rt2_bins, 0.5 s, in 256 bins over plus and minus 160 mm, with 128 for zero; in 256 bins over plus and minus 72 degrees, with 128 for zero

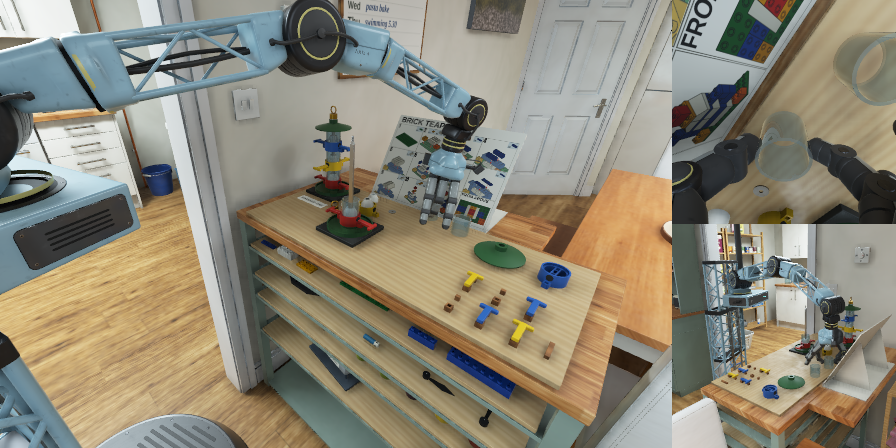R 813 -488 58, -4 15 -99, -96 -26 0, 43, tips 0 -34 175, 30 107 169, 0 32 177, -30 105 172. Camera -103 -609 471, 79 38 -48, 44 -90 1

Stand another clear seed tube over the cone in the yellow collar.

0 116 174 162 128 128 164 208 128 123 129 128 120 131 128 136 131 128 126 129
